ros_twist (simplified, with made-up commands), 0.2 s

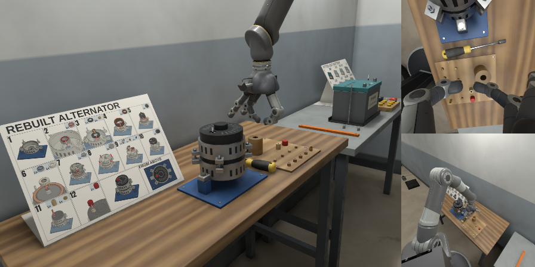R 350 -411 131, 0 0 -100, 22 -97 0, 20, tips 0 -23 158, 30 125 157, 0 20 160, -30 122 159. Base. Camera 900 428 433, -34 -88 -31, -92 38 -7

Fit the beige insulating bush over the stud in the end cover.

twist: {linear: {x: -0.106, y: -0.047, z: -0.046}, angular: {x: 0.01, y: 0.00, z: -0.35}}
gripper: {position: 0.020}
thumb: {thumb_x: 0.000, thumb_y: 0.000, thumb_z: 0.000}
index: {index_x: 0.000, index_y: 0.000, index_z: 0.000}
middle: {middle_x: 0.000, middle_y: 0.000, middle_z: 0.000}
ring: {ring_x: 0.000, ring_y: 0.000, ring_z: 0.000}
cmd_vel: {linear: {x: 0.000, y: 0.000}, angular: {z: 0.00}}
